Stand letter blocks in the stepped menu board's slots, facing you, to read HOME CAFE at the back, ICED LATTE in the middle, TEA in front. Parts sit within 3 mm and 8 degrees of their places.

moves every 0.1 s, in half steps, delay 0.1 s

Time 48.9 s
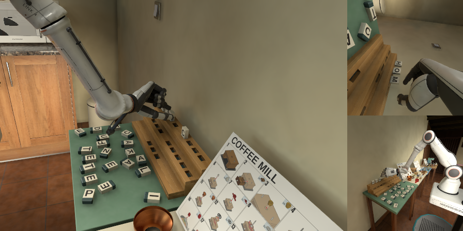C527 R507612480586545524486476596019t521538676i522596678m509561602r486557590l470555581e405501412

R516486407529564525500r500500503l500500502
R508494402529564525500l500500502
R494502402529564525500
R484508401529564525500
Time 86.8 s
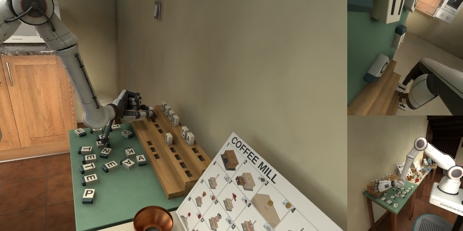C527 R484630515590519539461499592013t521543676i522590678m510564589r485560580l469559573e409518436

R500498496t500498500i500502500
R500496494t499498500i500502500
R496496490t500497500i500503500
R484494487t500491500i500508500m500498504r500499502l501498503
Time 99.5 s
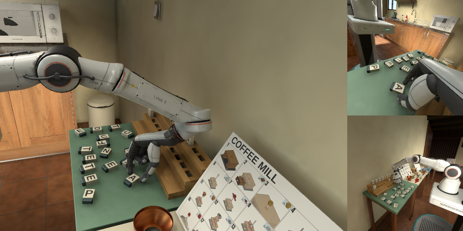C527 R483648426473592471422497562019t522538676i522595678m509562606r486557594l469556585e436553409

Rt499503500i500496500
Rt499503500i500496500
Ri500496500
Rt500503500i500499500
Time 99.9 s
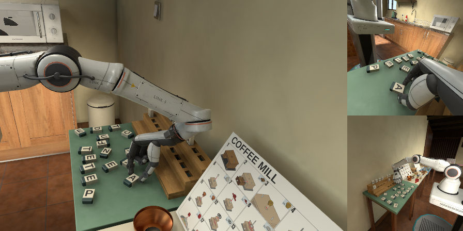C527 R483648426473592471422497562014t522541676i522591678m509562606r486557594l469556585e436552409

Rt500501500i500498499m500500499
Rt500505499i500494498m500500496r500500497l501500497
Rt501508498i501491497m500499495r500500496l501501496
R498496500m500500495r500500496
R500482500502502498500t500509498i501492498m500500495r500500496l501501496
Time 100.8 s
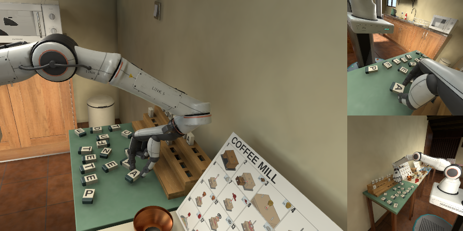C527 R484643427478595476423498564012t521542676i522589677m509562597r486557587l470557578e433543407

R523448517536516457500
R529448523542518452500m500500496r500501496l500501497
R535448529546518448500
R539454533546520446500m500501497r499501497l500501498
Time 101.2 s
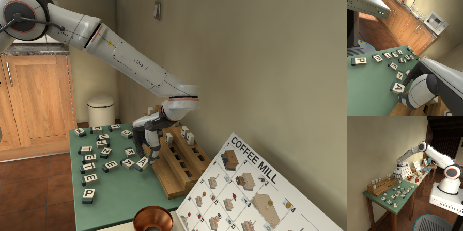C527 R491632433508600502431504573012t521542676i522589677m510562592r486558582l470558575e422517400

R541462536546520448500m500502498r499502498
R537470533544518450500
R533480527542518452500
R525490523540516453500
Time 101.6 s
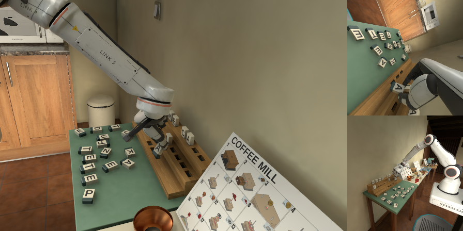C527 R502623442547584528444503583013t521542676i522589677m510564589r486560580l469559573e411504395

R521498521538516455500
R515502515536516459500
R510508510531512463500
R504510504525510467500
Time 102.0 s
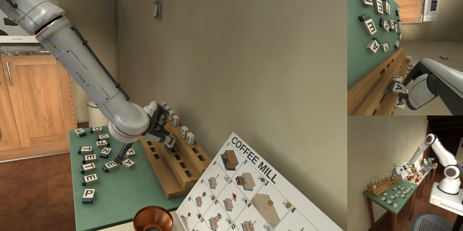C527 R508621447574555539455496589013t521542676i522589677m510564589r486560579l469559572e411504392

R500508502521508475500
R500504500515506485500
R500502500506502492500
hold
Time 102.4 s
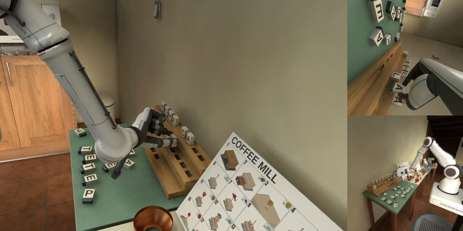C527 R510621448585535540460491591013t521542676i522589677m510564589r486560579l469559572e416509392

hold
R498510502504502498500
R498520504506504498500
R498522504
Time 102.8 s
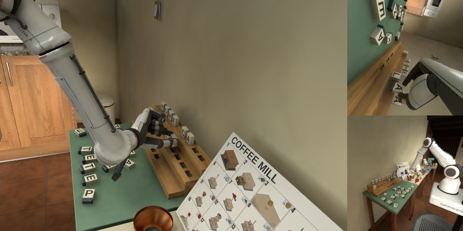C527 R510622448585533540460490591013t521542676i522589677m510564589r486560579l469559572e418511392

R498518502
R498514500
R498514500
hold
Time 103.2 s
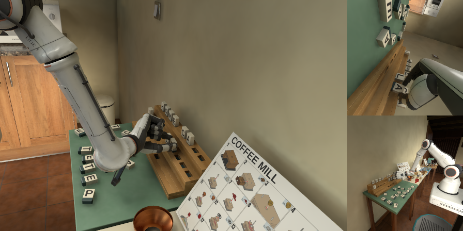C527 R510627449586532540461489592013t521542676i522589677m510564589r486560579l469559572e421514392

R500500500
hold
hold
R498500500t501507499i501494499
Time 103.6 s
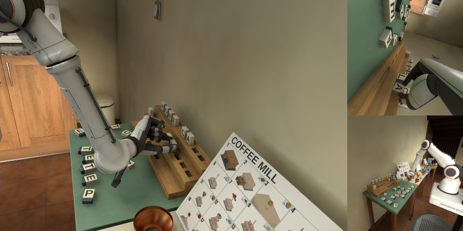C527 R510628449586532540461489592013t521542676i522589677m510564589r486560579l469559572e421515392

Rt500502500i500498500
Rt500499500i500501500
R498500498t500498500
R498498494t500498500i500501500
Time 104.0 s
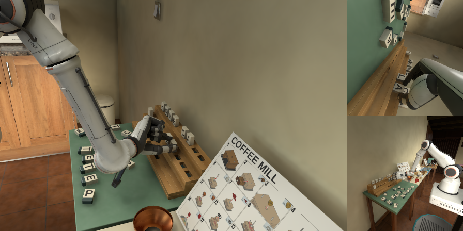C527 R510628449586532540461489592014t521542677i522590678m510564589r486560579l469559572e421515392

R494496492t500497500i500502500
R484494489i500503500
R474490491498500500500m500500501r500500501l500500501
R466486501496500508500i500502500m500500503r501497504l500500504
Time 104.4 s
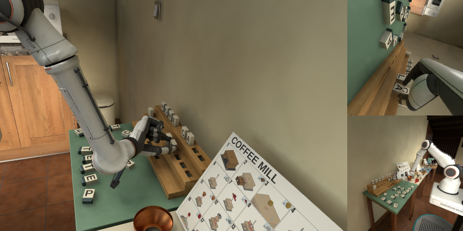C527 R508628447586532540461489592018t521539677i522592678m510564589r486560579l469559572e421514391

R455484518489498520500m499497511r500498509l501497507
R446484542481496535500i500501500m499497511r500499506l501498504
R438486562476494549500t500499500m500499505r500499504l501497506
R435492576474494553500m500500503r500500503l501498504
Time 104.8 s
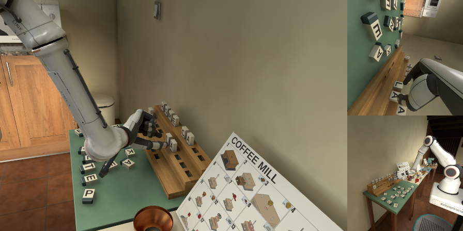C527 R499626451579547538461491592018t521538677i522595678m509561598r486558587l469557578e412505394

R437496582472494551500i499500500m500500503l501498504
R437498586474494549500m500499505r500500503l500500503
R441500584476494545500m500500503r500500503l500500502
R441504584478494543500m500501503r500500503
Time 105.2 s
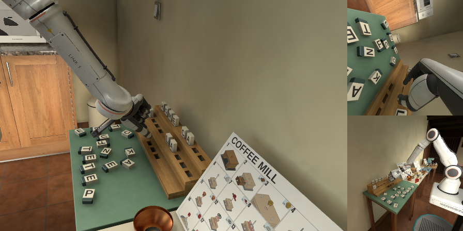C527 R484628469553580528461494592019t521537676i521596678m509561602r486557590l470555583e402497405

R443506584480494541500r500500503
R445510584480494543500
R447510584478496543500m499501501r500500501
R449514582478496545500
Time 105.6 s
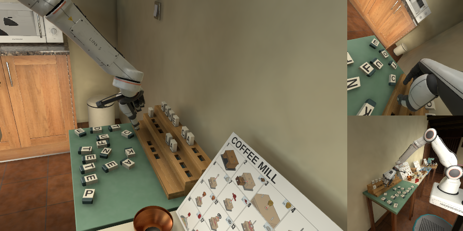C527 R471630487524596515458496591020t521537676i521596678m509561604r486557594l469555584e403501416

R451516580478494547500
R461518569478496547500
R472518555480496545500
R478516541482496541500
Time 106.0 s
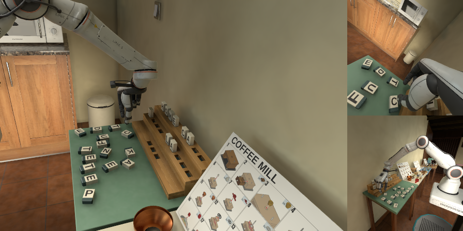C527 R459634504490599497456498590020t521537677i521596678m509562605r486557594l469555584e411517431

R485516531483498537500i501500500
R491514520487498532500
R498510506491498524500
R500506500495500516500
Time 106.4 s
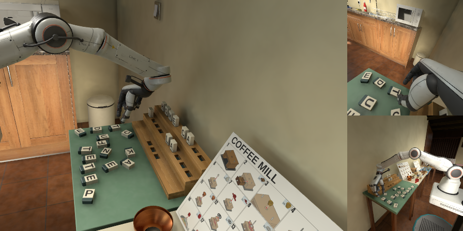C527 R455637510465592483453498588020t521537677i522596678m509562605r486557594l469555584e419540440

hold
hold
R500496496
hold
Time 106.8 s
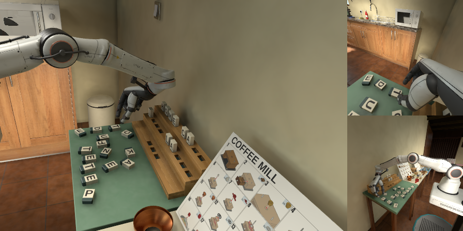C527 R454638511458589481453497588020t521537677i522596678m508562605r486557594l469555584e421548441

R500498498500500500500i499499500
hold
R494510496
R488526492500500502500
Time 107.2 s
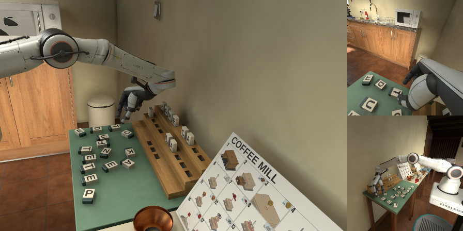C527 R455638510458589481453497588020t521537676i522596678m509562605r486557594l469555584e421548441

R490534492
R496534494
R498526498
R498518498
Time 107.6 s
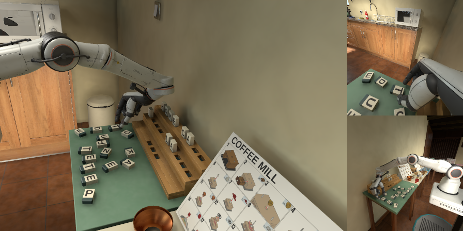C527 R453645509457588481453497588020t521537677i522596678m509562605r486557594l469555584e422551441

R500510498
R500502498i501500500
hold
hold
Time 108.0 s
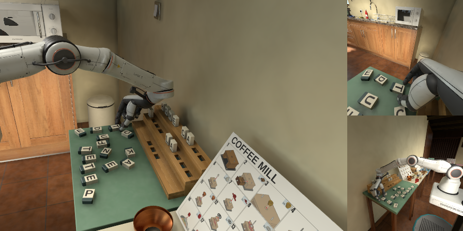C527 R453648510457588481453497588020t521537676i522596678m508562605r486557594l469555584e422553441

Rt500503500i500496500
Rt500504500i499495500
Rt500505500i499495500
Rt500504500i500495500
Rt499504500i500494500
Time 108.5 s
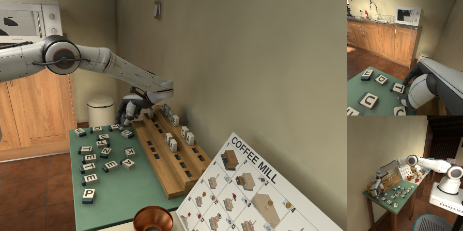C527 R453648510458588481453497588015t522541677i522592678m508562605r486557594l469555584e422553441

Rt499500500i500498499
Rt500504499i500495498m500500499r500500499l501500499
Rt500508498i500492497m500500496r500500496l501501497
R500494496500500498500t501510497i501491497l501501496
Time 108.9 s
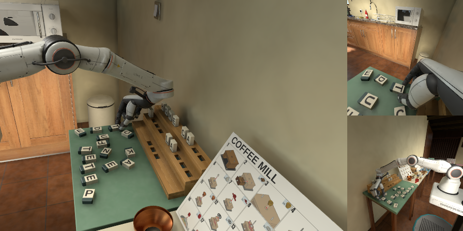C527 R453648510457588481453497588013t522541677i522590678m508562605r486557594l470555584e422553441

R502482494502500496500i501491498m500500495r500500496l501501496
R504468490506502490500t501510497m500500496r500500496l501501496
R509458480509502480500i501492498m500500496r500500496
R515456473513502472500m500500496r500501496l500501497
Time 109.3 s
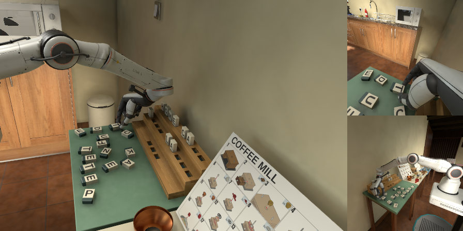C527 R454645509461590483454497589012t522542676i522589678m509563600r486557589l470556579e421547440

R521458463517502465500i501490497m500500496r500501496l500501497
R526462455520502459500m500500496r499501496l500501497
R532462447522502453500m500500496r499501496l500501497
R538466441524502451500i501491498m500500496r499501497l500501497
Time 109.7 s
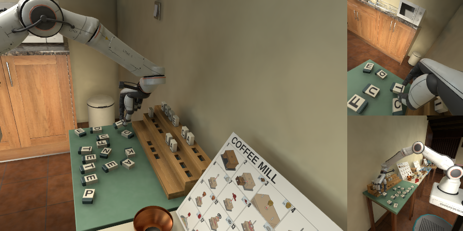C527 R460637502484599495455498589012t522542676i522589678m509563595r486558584l470558575e414522432

R540470437522502451500m500501496r500502497
R540478439520502453500
R538484443518500457500
R534488447518500461500t500509498m500500499r499502499
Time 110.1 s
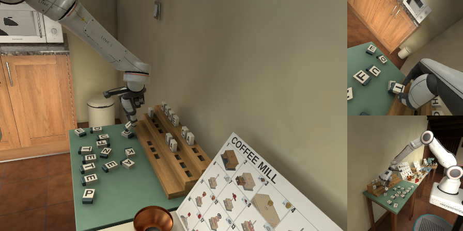C527 R470631491521597511456499590012t522543676i522589678m509564590r486560580l469559572e404503419

R532492455517502465500
R528496457515502467500
R525498461513502466500
R523500465515502465500
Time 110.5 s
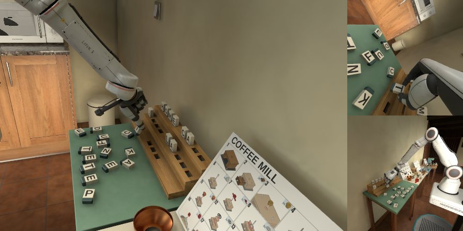C527 R479629481546586523457499591012t521543676i522589678m509564589r485561579l469559572e400498412

R519504469515500465500
R517506469518502461500
R511508476517502463500
R507512482515502465500
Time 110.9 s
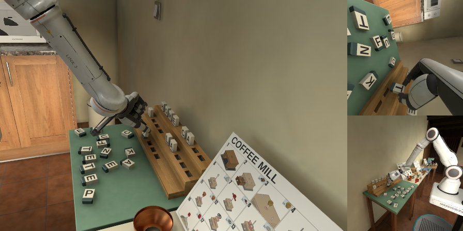C527 R485628475567567531459499591012t521543676i522589678m509564589r485561579l469559572e402498408

R504510490513502470500
R500508494509502478500
R498504498507500486500
Rl500501500
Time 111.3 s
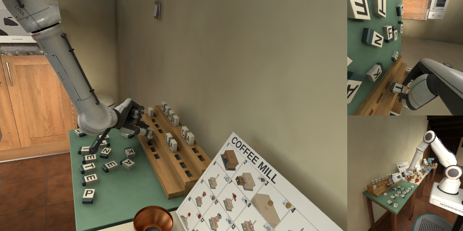C527 R487630472580548535460499592012t521543676i522589678m509564589r485561579l469559572e407502408

R498498500500500498500t501506499i501494498
Rt501504500i501496499m500500502r500499501l501499502
Rm500499504r500499503l501498503
R498506498i500496499m500499504r500499503
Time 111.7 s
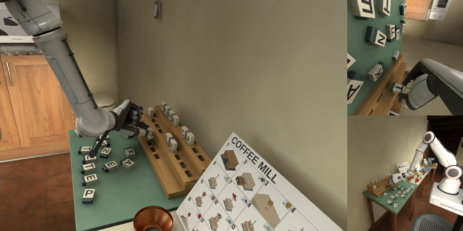C527 R487630472581546536460499592013t521542676i522589678m509564589r485561580l469560572e408503408

R498518498502500502500m500500503r500499503l501499502
R498522498
R498518498502500502500
R498514500
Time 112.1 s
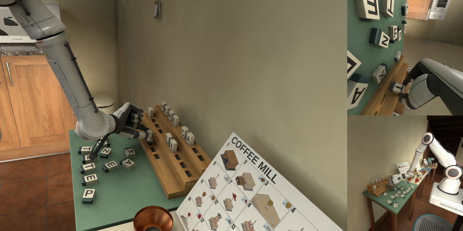C527 R487633472581546536460498592013t522542677i522590678m509563593r486559584l469557576e410505408

R498514500500500500500
R498510498t500504499m500500502l501500501
hold
hold
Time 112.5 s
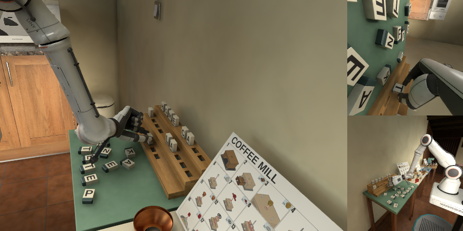C527 R486637472581547536460498592013t522542677i522590678m509563594r486559584l469557576e413508409

hold
R498500500t500502500i500498500
R500500498t500499500i500501500m500500499l500500499
Ri500501500l500500499
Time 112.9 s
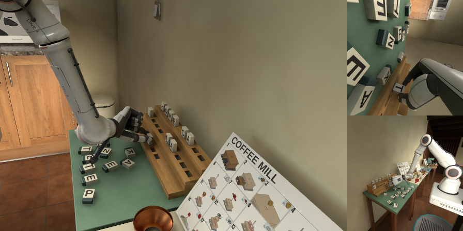C527 R486637472581547536460498592013t522542677i522590678m509563595r486559584l470557576e413508409

R498498494t500498500i500502500l501500500
R494496492t500498500i500502500l500500501
R484492489t500496500i500504500
R474490487500502500500t500491500i500509500m500500503r500500503l500499502
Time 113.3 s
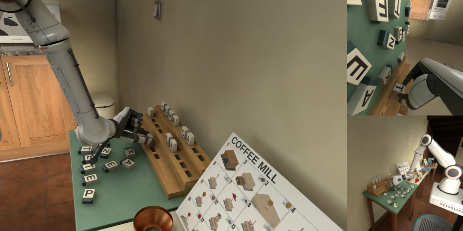C527 R486637471581547536460498592016t521540677i522592678m509563594r486559584l469557576e413508408

R464486489502510506500t500488500i499513500m499501505r500501505l501500502
R456482492506520512500m499501506r500501505l501500502
R450482498509532520500i500505500m500501505r500500503l501500502
R446484502511546528500m500500503r500500503l500500502
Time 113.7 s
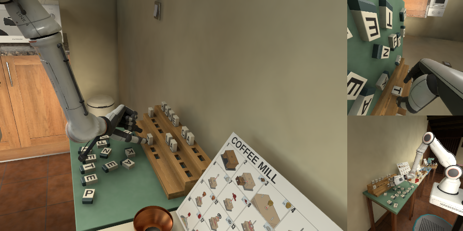C527 R479634469581550531468494594034t521529677i521605678m509563599r486560588l469557579e408503409

R438488506511556534500m500500503r500499502l500500502
R430490509513560537500r500499502l500500502
R428492509515560537500m500500502l501500502
R434496509513560537500m500499502r500499502l501500502
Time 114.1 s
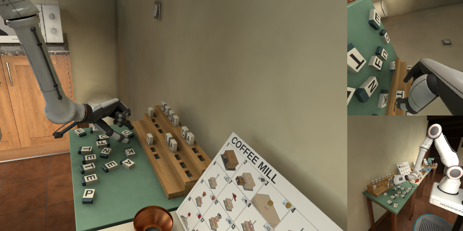C527 R466633469573568506509482598036t521527677i522606678m509563603r486559591l469557581e392494416

R438498510513558537500l501500502
R444502510513556535500m500499502r500499501
R454504508511554532500r500499501l500499501
R464506509511550532500
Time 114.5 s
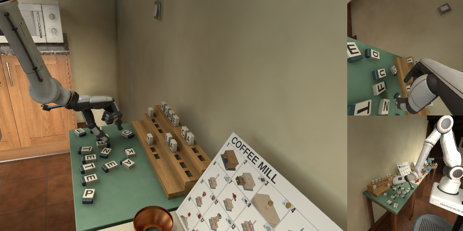C527 R452634470550585487554480582036t521527677i522606678m509562605r486558593l470556583e377488420

R472506507511546530500l501499501
R484506503509542526500
R492506504507534522500
R498506502505524516500
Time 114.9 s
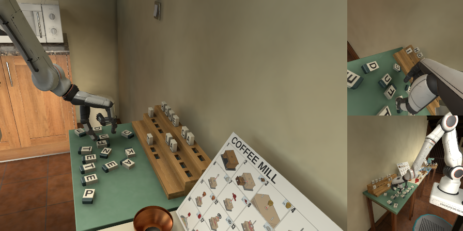C527 R444636471524595482583490555036t521527677i522606678m509562605r486557594l470555585e373487420

R500504500504516510500
hold
R500498498
hold
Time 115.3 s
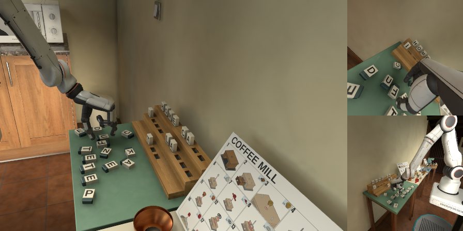C527 R443638472513598483590496543036t521527677i522606678m509562605r486557594l470555585e373488421

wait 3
R502498496
hold
hold
R496516504
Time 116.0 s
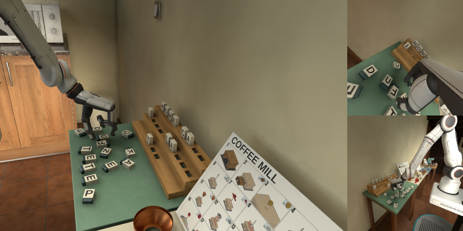C527 R444638471513598483590496544036t521527677i522606678m509562605r486557594l470555585e374488421

R492534510498502500500
R494540510
R498534504
R500524498
